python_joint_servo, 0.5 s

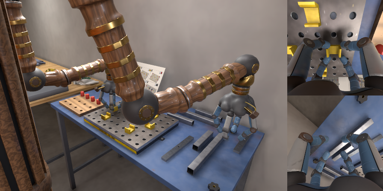R joints 36 14 -11 94 3 -108 -114, 574 -488 1005, 0 0 -100, 0 100 0, 59, tips 0 -40 179, 39 0 179, 0 40 179, -40 0 179. L joints -15 -2 11 100 1 -98 -40, 519 205 912, 0 0 -100, -70 71 0, 50, tips 0 36 177, 34 0 177, -1 -34 177, -35 0 176. Torso joints 652. Base. Camera -163 -663 1454, 69 61 -39, 67 -74 1
right.servo_j([0.623, 0.236, -0.190, 1.645, 0.048, -1.877, -1.994])
right.gripper.move(0.059)
right.move_thumb(0.000, -0.040, 0.179)
right.move_index(0.039, 0.000, 0.179)
right.move_middle(0.000, 0.040, 0.179)
right.move_ring(-0.040, 0.000, 0.179)
left.servo_j([-0.269, -0.041, 0.184, 1.746, 0.013, -1.706, -0.705])
left.gripper.move(0.050)
left.move_thumb(0.000, 0.036, 0.177)
left.move_index(0.034, 0.000, 0.177)
left.move_middle(-0.001, -0.034, 0.177)
left.move_ring(-0.035, 0.000, 0.176)
torso.move(0.652)
base.move(0.000, 0.000, 0.000)

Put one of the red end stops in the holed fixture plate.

right.gripper.move(0.060)
right.move_index(0.040, 0.000, 0.179)
left.servo_j([-0.217, -0.034, 0.233, 1.826, 0.014, -1.794, -0.805])
left.gripper.move(0.036)
left.move_thumb(0.000, 0.030, 0.176)
left.move_index(0.027, 0.000, 0.174)
left.move_middle(0.000, -0.026, 0.174)
left.move_ring(-0.027, 0.000, 0.175)
